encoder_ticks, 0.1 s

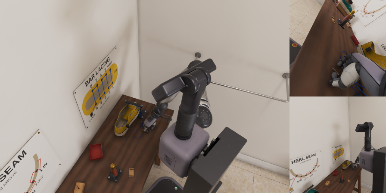R joints 122 49 14 126 -27 -5 -84, 338 -120 0, 0 0 -100, 21 98 0, 13, tips 14 21 90, 14 57 91, 5 37 62, -8 34 55. Torso joints 745. Base. Camera -161 426 1098, 48 -49 -73, -71 -71 0
3435,2610,2202,3482,1740,1991,1094,13,14,21,90,14,57,91,5,37,62,-8,34,55,745,0,0,2048

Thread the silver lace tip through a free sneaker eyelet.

3425,2608,2223,3455,1744,1969,1097,13,14,21,90,14,57,91,5,37,62,-8,34,55,745,0,0,2048
